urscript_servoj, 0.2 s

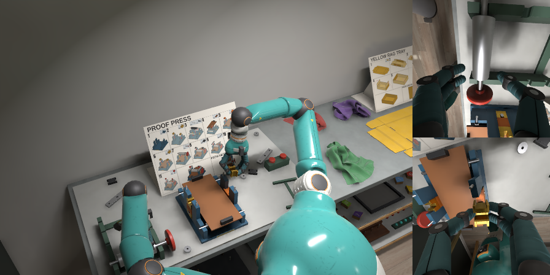R joints 142 94 -81 123 -55 92 16, 380 -219 187, 3 15 -99, -68 -72 -12, 19, tips 0 -18 144, 12 18 146, -12 17 146. L joints 141 63 -100 92 -64 85 17, 538 158 117, 0 0 -100, 81 -59 0, 57, tips 0 38 145, 12 -36 146, -12 -36 146. Torso joints 374. Base. Camera -9 739 1177, 36 -69 -63, -89 -46 0
servoj([2.4699, 1.6353, -1.4078, 2.1519, -0.9545, 1.6132, 0.2859]) # right
rq_move(217) # right
set_thumb([0.000, -0.018, 0.144]) # right
set_index([0.012, 0.018, 0.146]) # right
set_middle([-0.012, 0.017, 0.146]) # right
servoj([2.4582, 1.1074, -1.7469, 1.6042, -1.1112, 1.4830, 0.2991]) # left
rq_move(140) # left
set_thumb([0.000, 0.038, 0.145]) # left
set_index([0.012, -0.036, 0.146]) # left
set_middle([-0.012, -0.036, 0.146]) # left
set_torso([0.374])
set_base([0.000, 0.000, 0.0000])

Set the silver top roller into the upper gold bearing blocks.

servoj([2.4103, 1.6259, -1.4086, 2.2035, -1.0042, 1.5305, 0.1876]) # right
rq_move(247) # right
set_thumb([0.000, 0.007, 0.132]) # right
set_index([0.012, -0.003, 0.137]) # right
set_middle([-0.012, -0.005, 0.137]) # right
servoj([2.4580, 1.1077, -1.7470, 1.6063, -1.1112, 1.4820, 0.3004]) # left
rq_move(139) # left
set_index([0.012, -0.037, 0.146]) # left
set_middle([-0.012, -0.037, 0.146]) # left
set_base([0.000, 0.000, -0.0001])
